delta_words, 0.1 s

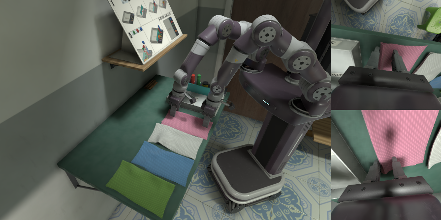R 41 689 817, -14 99 3, -46 -4 -89, 35. L 205 689 733, -10 100 0, -47 -5 -88, 36. Base. Camera 704, -1 64 77, 100 1 0

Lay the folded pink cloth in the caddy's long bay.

R left 1 down 2 near 2 tipaway 0 close 4 L left 1 down 1 near 1 tipaway 0 close 5 B500500500
